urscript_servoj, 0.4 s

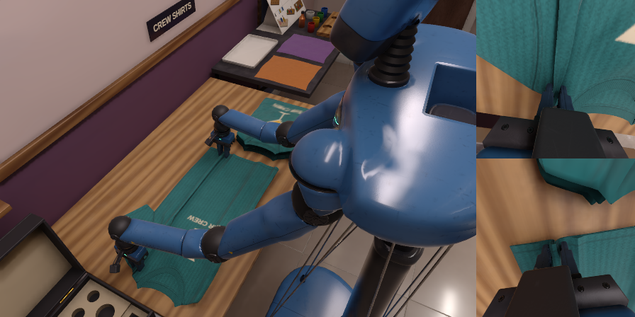R joints 8 34 55 0 -89 81, 626 -297 15, 1 0 -100, -100 0 -1, 22. L joints 11 35 54 0 -88 -101, 624 319 15, 0 0 -100, -100 0 0, 13. Torso joints 697. Base. Camera -8 702 1144, 35 -62 -70, -89 -46 -3
servoj([0.1469, 0.5959, 0.9549, -0.0002, -1.5457, 1.4223]) # right
rq_move(196) # right
servoj([0.1888, 0.6063, 0.9356, 0.0039, -1.5386, -1.7572]) # left
rq_move(219) # left
set_torso([0.697])
set_base([0.000, 0.000, 0.0000])

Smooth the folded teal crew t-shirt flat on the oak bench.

servoj([0.1470, 0.5961, 0.9473, -0.0018, -1.5415, 1.4226]) # right
rq_move(238) # right
servoj([0.1859, 0.6105, 0.9219, -0.0018, -1.5369, -1.7542]) # left
rq_move(238) # left
